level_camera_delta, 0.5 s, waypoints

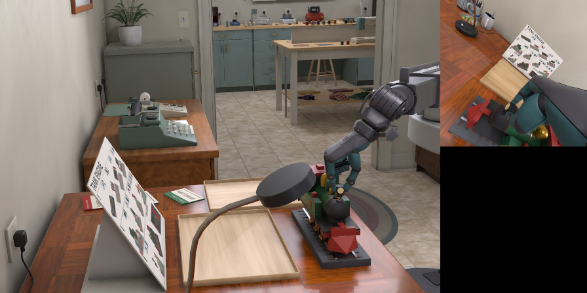R 276 481 1347, -1 100 2, -100 -1 -4, 0, tips 15 35 121, 16 63 122, 7 33 70, -8 29 64, -17 31 57. Base. Camera 659, -1 26 96, 100 3 0

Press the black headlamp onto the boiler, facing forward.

R500496499500500500500t502511496i502489497m500500499r500500498l502499502 B500500500
